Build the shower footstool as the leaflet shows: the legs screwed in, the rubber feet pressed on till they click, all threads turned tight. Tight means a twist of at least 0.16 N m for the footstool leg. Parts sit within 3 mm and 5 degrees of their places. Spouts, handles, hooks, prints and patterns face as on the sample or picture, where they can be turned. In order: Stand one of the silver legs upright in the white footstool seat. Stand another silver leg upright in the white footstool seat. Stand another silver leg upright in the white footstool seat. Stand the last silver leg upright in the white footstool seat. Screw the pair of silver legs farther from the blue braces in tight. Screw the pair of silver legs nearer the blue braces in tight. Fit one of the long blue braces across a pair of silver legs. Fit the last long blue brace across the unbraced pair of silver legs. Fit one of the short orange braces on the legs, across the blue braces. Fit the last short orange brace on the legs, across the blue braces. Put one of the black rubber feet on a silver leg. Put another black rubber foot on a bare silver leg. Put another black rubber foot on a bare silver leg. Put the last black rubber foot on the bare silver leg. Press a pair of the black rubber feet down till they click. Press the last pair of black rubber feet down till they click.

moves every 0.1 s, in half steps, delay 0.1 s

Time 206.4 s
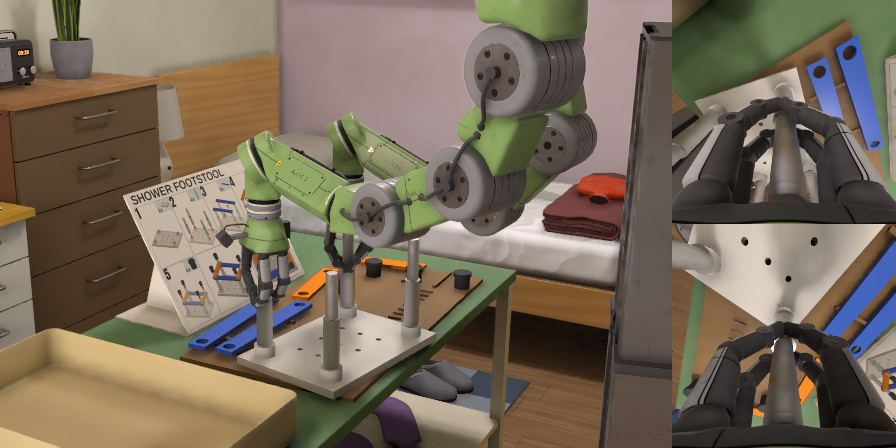C517 R509653690500600500400500499000t520495644i518504645m482507645r482497645e571611649 L472653642500600500449500586000t520500644i518492646m482500643r482508645e524596585

hold
hold
R502504499t499526482i500463470m500459468r500538468 L501504496t498475482i500544466m500533472r500458468
R502506499t499517489i500473481m500470480r500527480 L501506496t498486489i500533478m500522483r500469479
Rt499496499i500499497m500496496r500500497 Lt499507499i500506494m500497498r500494495
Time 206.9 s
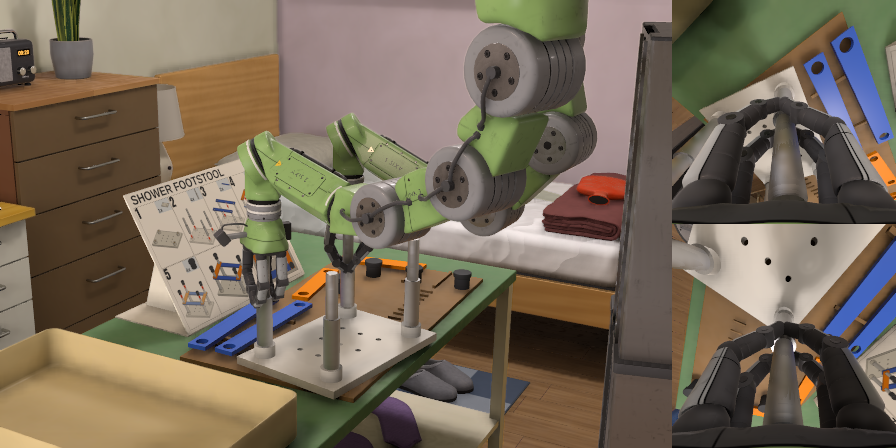C517 R509653690500600500400500499000t520495644i518504644m482507645r482497645e571611649 L472653642500600501456499590000t520500644i518492646m482500643r482509645e524596585

Rt499481502i500518502m500516501r500480502 Lt499523503i500485500m500477504r500514501
Rt499480503i500523503m500518502r500475503 Lt499524504i500482501m500474505r500515501
R502502499t499483503i500527504m500516502r500471504 Lt499523505i500483503m500471507
R502500499t500493501i500529505r500468505 Lt499510501m500480503
Rt500498500i500509501r500490501 Lt499502500m500494501
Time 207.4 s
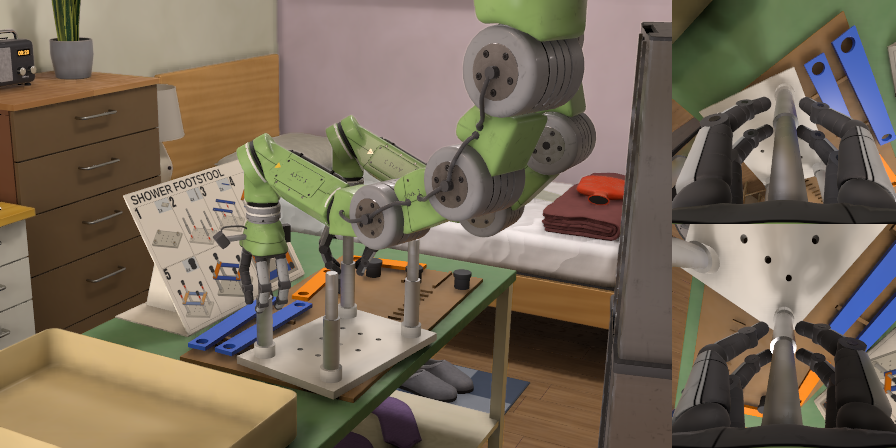C517 R509654691501600500400501499034t518475647i518525646m482523647r482475646e571611649 L472654642500600500456500590034t519526647i518476646m482476647r482523646e524597585

Ri500499500r500502500 Li500499500m500500499
Rt500501500i500494500
R501498496r500505500 Lt500499500m500502500
Rr500503500 Lm500501500
hold
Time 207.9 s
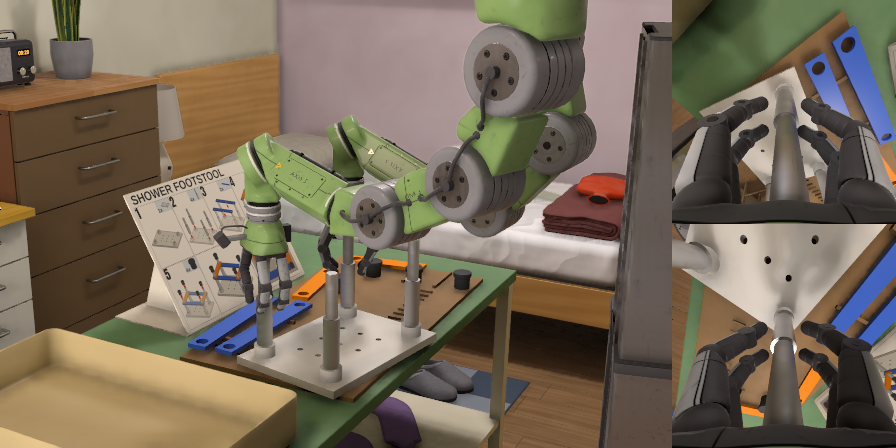C517 R509654691500600501400500499036t519475647i518527647m482526647r482473647e571612649 L472654642500600500456500590036t518526647i518474647m482474646r482525646e524597585

hold
R501484496t500497500i500502500m500503500r500498500 L501484496500496500500
R501466496 L501464498500492500500
R501440498499500502500m500502500 L502436499500486500500
R501418498e490442508 L503412497500478500500e497486505
R496406499501500498500r500499500 L502398494500474500500
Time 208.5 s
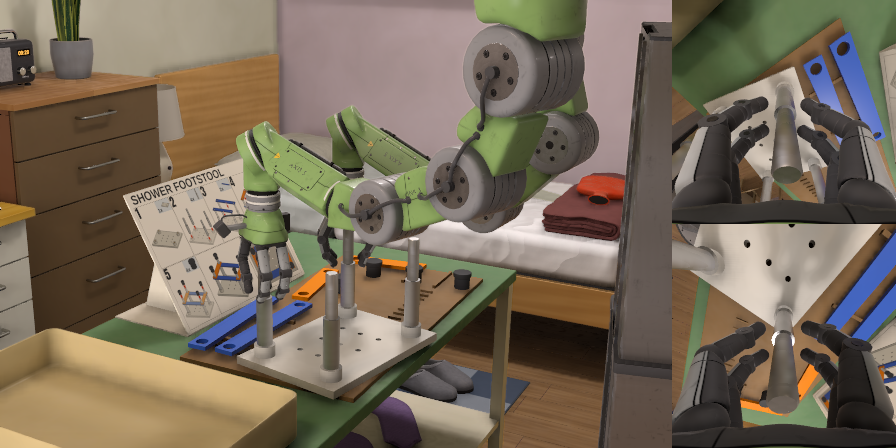C517 R509647690500600501400500499039t519472647i518527647m482528647r482473647e571609650 L472647642500600500451500587035t518526647i518474647m482474646r482525646e523594585

R488404497501500496500 L499394489499474502500
R466418495504498493500 L494396476498476506500
R444434493507496488500 L489400464498476508500
R422460490510498484500 L483410448497476512500
R411486485512502485500 L479422432496476514500
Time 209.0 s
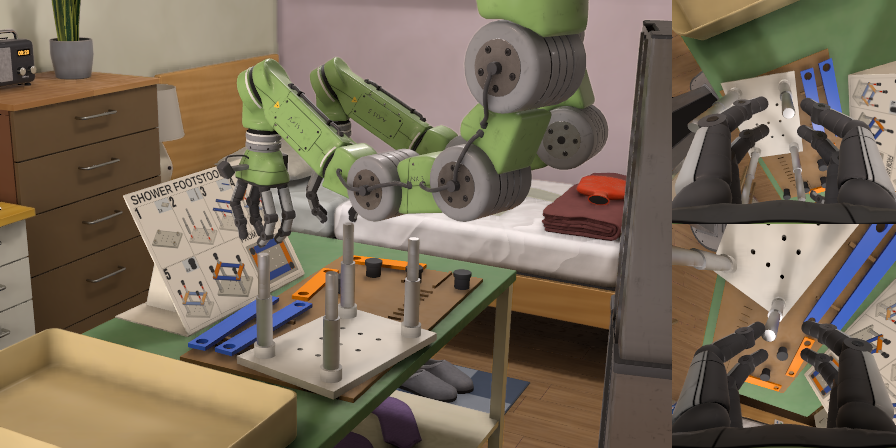C517 R502626690505600503400505498040t519472647i518528647m482528647r482472647e562589653 L471620638495600500432497574035t518526647i518474647m482474646r482525646e522585585

R411514476511510489500 L477438417498476516500
R419534468508516494500 L473452408500476516500
R434554462504520501500 L472468402500478516500
R449566459502524509500 L471480397500478516500
R460578456499528512500 L470494395500478516500e529486439
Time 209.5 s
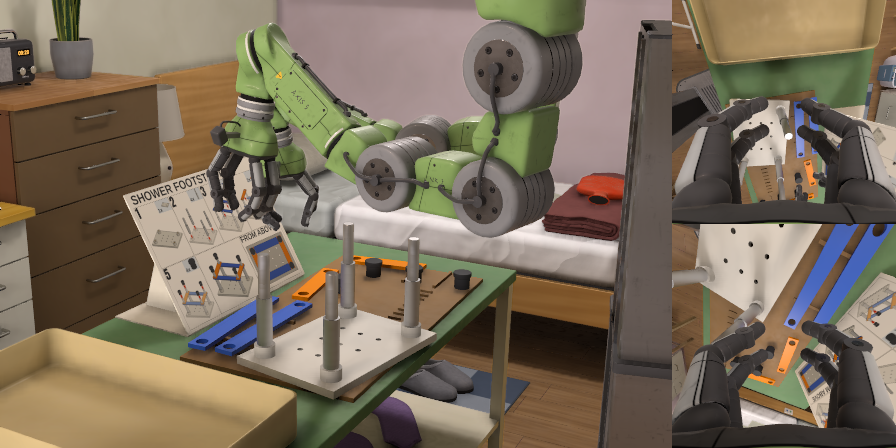C517 R480630684516598510402515509040t519472647i518528647m482528647r482472647e542587654 L463604617481598498419486557035t518526647i518474647m482474646r482525646e526580574

R466584458496530514500e493548494 L470502397500478516500e530492442
R470586457496530515500e502522494 L468504396500480516500e517520453
R472588457496532515500e510508486 L468504396502480515500e511536459
R472586459494530515500e508506492 L468506396504480516500e513532460
R473578462494528515500 L468506396504480518500
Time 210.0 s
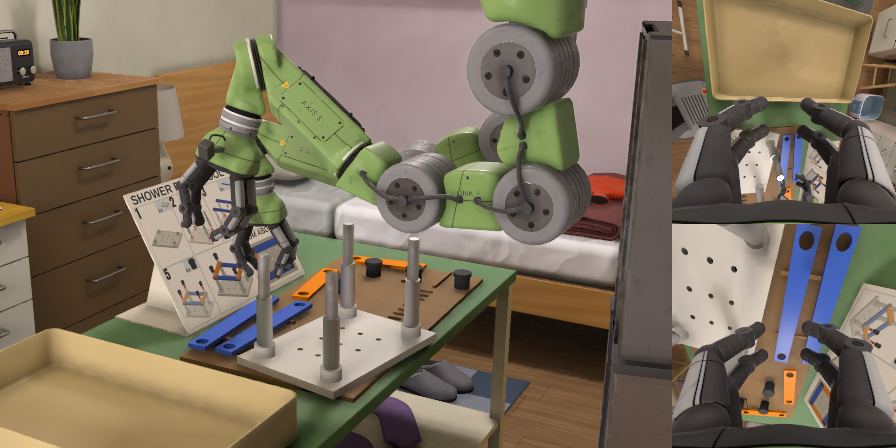C517 R470649674509600505405507532040t519472647i518528647m482528647r482472647e539597651 L455604592469595495413474542035t518526647i518474647m482474646r482525646e532583560

R481560470495522511500e502532494 L469506399504480518500e505518481
R489540480496514507500 L469506399504482518500
R498520491 L471506399504482518500
R501504498499502504500 L471502399506482518500
L469504399506482516500
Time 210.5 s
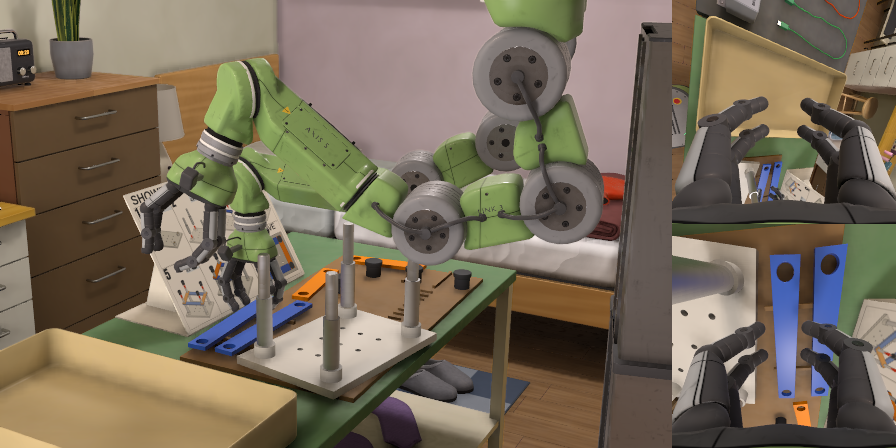C517 R464665667501600500413501549040t519472647i518528647m482528647r482472647e539601650 L444606562455589492412458523035t518526647i518474647m482474646r482525646e536591550

L469506399506482516500
L469506399507482519500
L469506401507482519500
L470504403507482519500
L472504412508484517500
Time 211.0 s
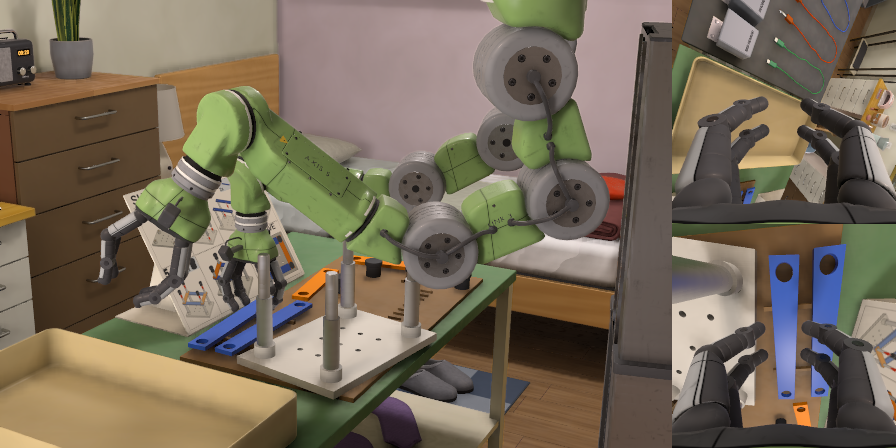C517 R464665667500600500413500549040t519472647i518528647m482528647r482472647e540601650 L435608537445583490417445507035t518526647i518474647m482474646r482525646e536596543

L481504433507488512500
L489502458504492509500
L494500482
L499496496
hold
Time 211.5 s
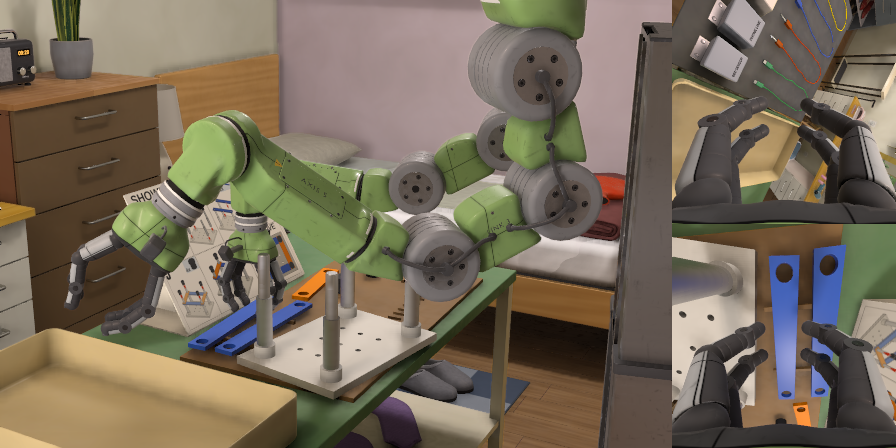C517 R464665666500600500413500549040t519472647i518528647m482528647r482472647e540601650 L429609519437577488423436495035t518526647i518474647m482474646r482525646e535598539

hold
hold
hold
R504498501 L503500505
R503500503
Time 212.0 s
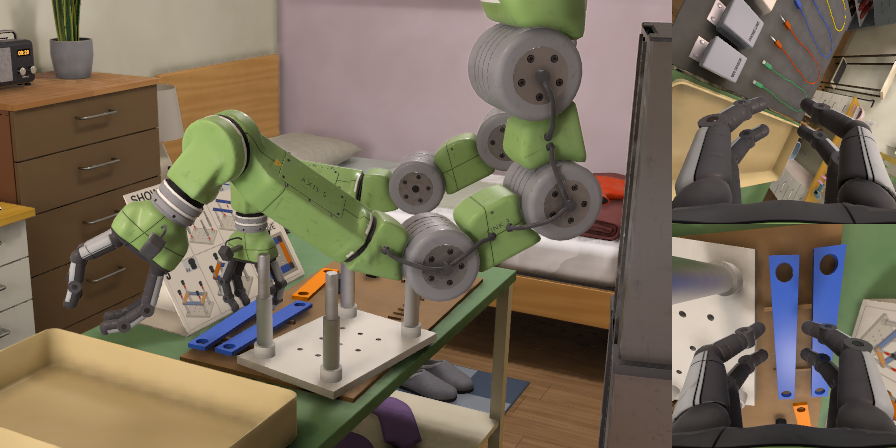C517 R464665667500600500413500549040t519472647i518528647m482528647r482472647e540601650 L429608519437577488423436495035t518526647i518474647m482474646r482525646e535598539

L503498503
hold
hold
R502506501
R502516501
R500530500
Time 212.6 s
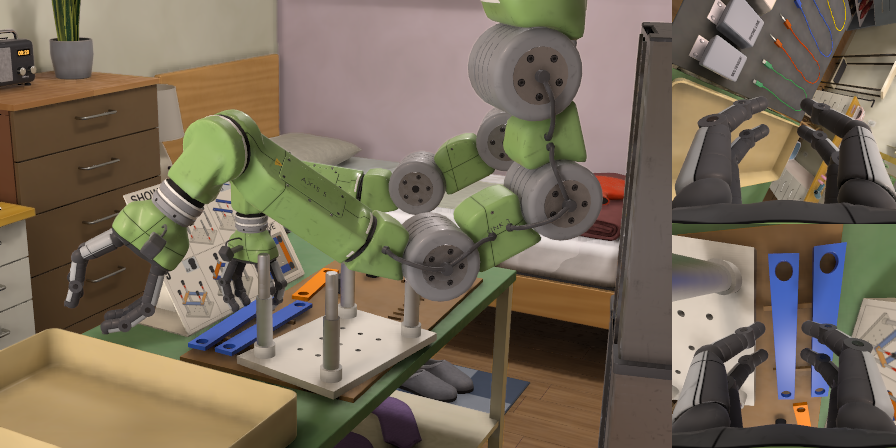C517 R464666667500600500413500549040t519472647i518528647m482528647r482472647e540602650 L429609519437577488423436495035t518526647i518474647m482474646r482525646e535598539

R499538502500502500500
R502542501
R502536501
R504526501
R504514501
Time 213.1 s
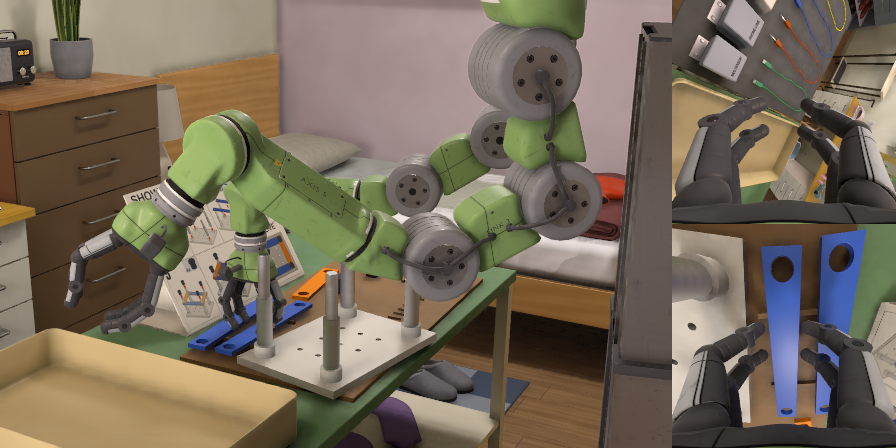C517 R464676667501600500413501550040t519472647i518528647m482528647r482472647e539603650 L429609520437577488423436495035t518526647i518474647m482474646r482525646e535598539

R502506501
hold
hold
hold
Rt500505500i500495500m500495500r500505500
hold
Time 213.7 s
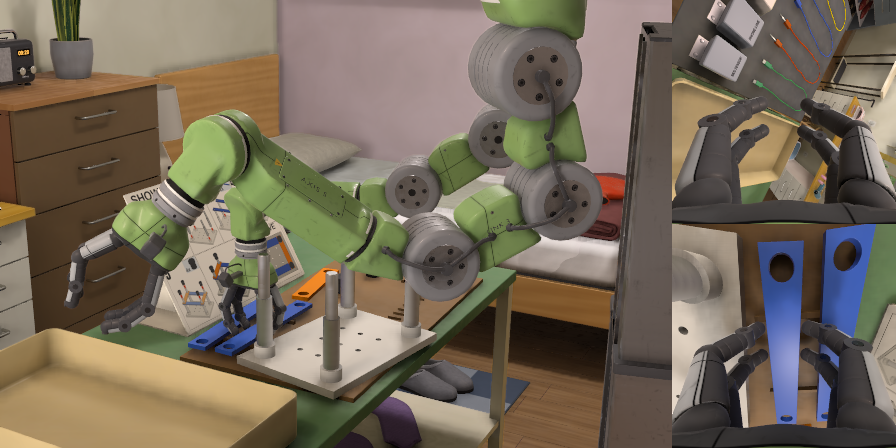C517 R464678667500600500413500550040t519472647i518528647m482528647r482472647e538603650 L429609519437577488423436495035t518526647i518474647m482474646r482525646e535598539

Rt500505500i500495500m500495500r500505500
Rt500506499i500491498m500491498r500508498
Rt500519493i500472489m500472489r500527489
Rt500531485i500457477m500457477r500542477
R502494501t500534482i500454472m500454472r500546472
R504488499t500530485i500459477m500459477r500541478
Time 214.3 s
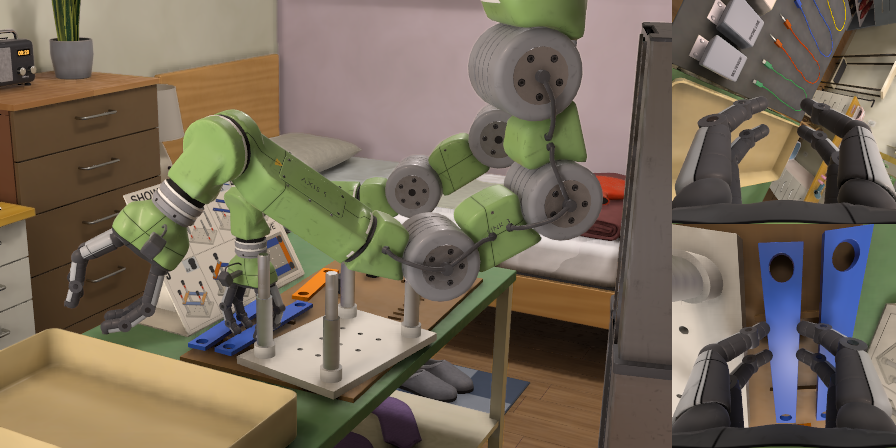C517 R464678667500600500413500550029t519477646i518522646m482522646r482478645e538603650 L429609519437577488423436495035t518526647i518474647m482474646r482525646e535598539

R504474499i500461477m500461477r500541477
R500450500t500527486i500460476m500460476r500542476
R502430501t500528485i500459475m500459475r500543474
R504416499500502500500
R504406499501504498500
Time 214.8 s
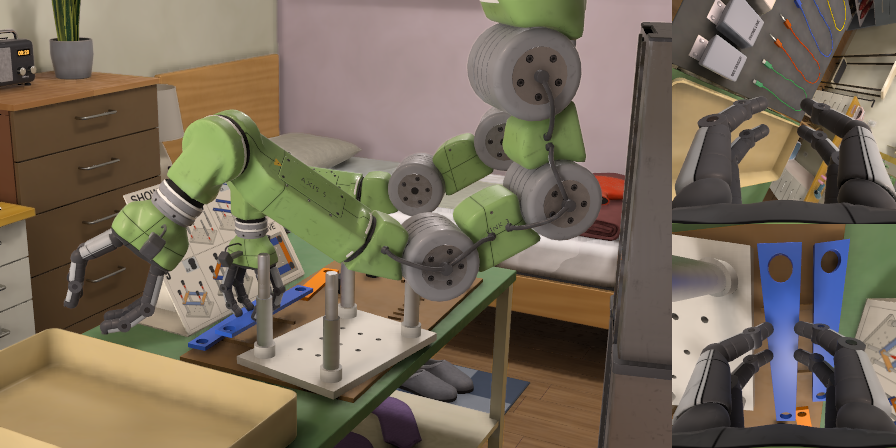C517 R464666667500600500414500550022t519481645i518519645m482519645r482479646e540602650 L429609520437577488423436495035t518526647i518474647m482474646r482525646e535598539

R504400499501506498500
R507400498500506500500
R507398498500506500500
R514398495499508498500 Le492510500
R523402490499508498500
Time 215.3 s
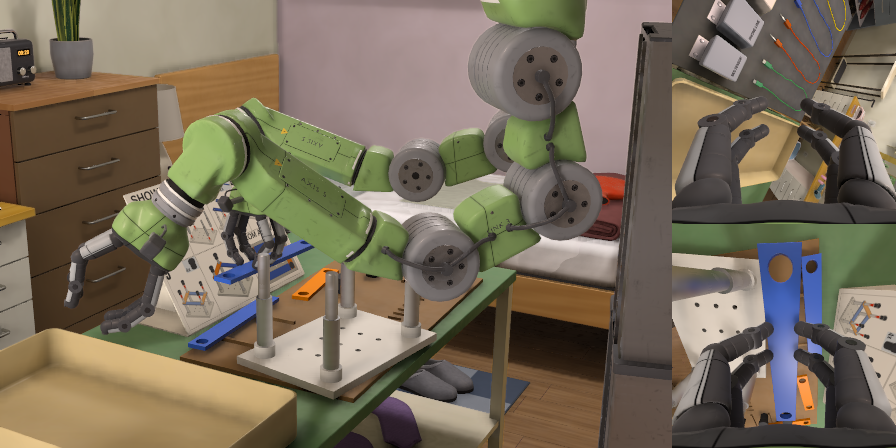C517 R465643667499600500416499554022t519481645i518519645m482519645r482479646e540596650 L429609519437577488423436495035t518526647i518474647m482474646r482525646e535598539

R538412483501508498500
R552428475500508500500
R564452469501506498500
R566478468501506498500
R552500475
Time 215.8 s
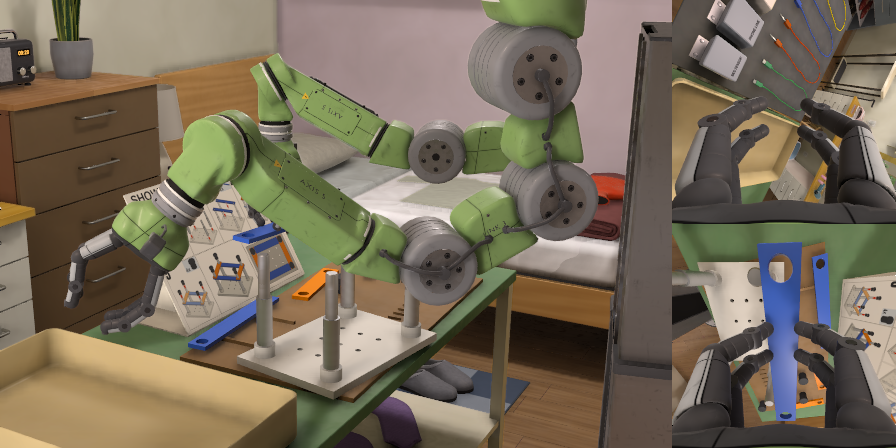C517 R477622660499600500420499560022t519481645i518519645m482519645r482479646e547587647 L429609519437577488423436495035t518526647i518474647m482474646r482525646e534599539

R533512486499502498500
R516512494
hold
R502502501
L504498501
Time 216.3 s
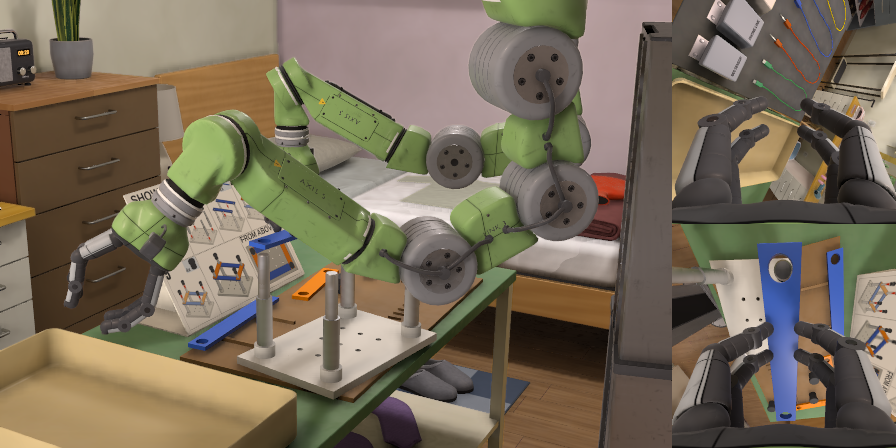C517 R483624658500600500421500562022t519481645i518519645m482519645r482479646e555589645 L429609520437577488423436495035t518526647i518474647m482474646r482525646e534599539

hold
hold
R504502501
R502508501
R499512502501500498500
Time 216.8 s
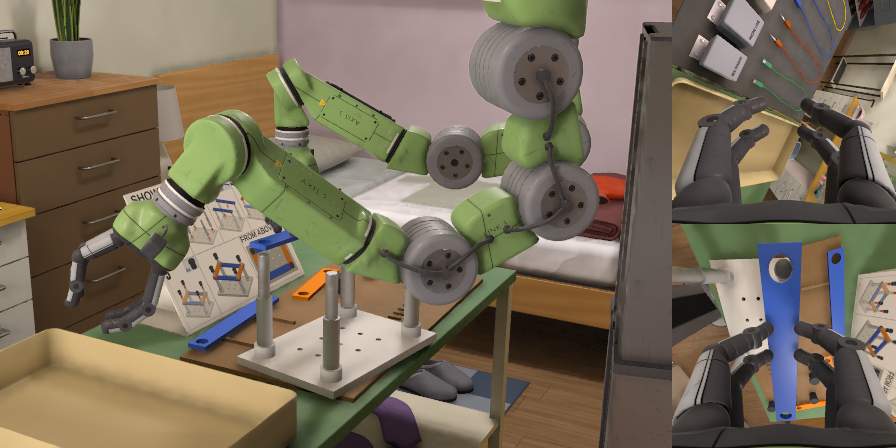C517 R484625658500600500421500562022t519481645i518519645m482519645r482479646e555589645 L429608520437577488423436495035t518526647i518474647m482474646r482525646e534599539

R501514502e498502499
R504516501e502504499
R504520499e504506499
R504526499e504510499
R502532501
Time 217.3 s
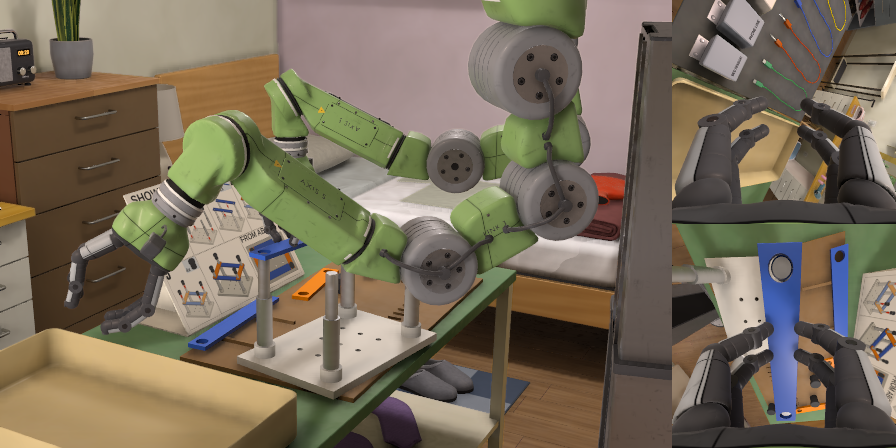C517 R483629658501600500421501562022t519482645i518519645m482519646r482479646e555590645 L429609520437577488423436495035t518526647i518474647m482474646r482525646e534599539

R502538501502500501500
R502542501
R504544499
R504542501500500500500
R502540501
